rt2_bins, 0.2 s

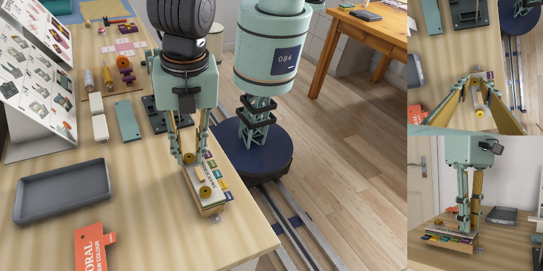R 507 -557 82, 0 0 -100, 29 96 0, 33. Camera 933 -697 552, -68 28 -68, 38 93 1

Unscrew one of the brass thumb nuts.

0 128 128 128 128 128 129 232
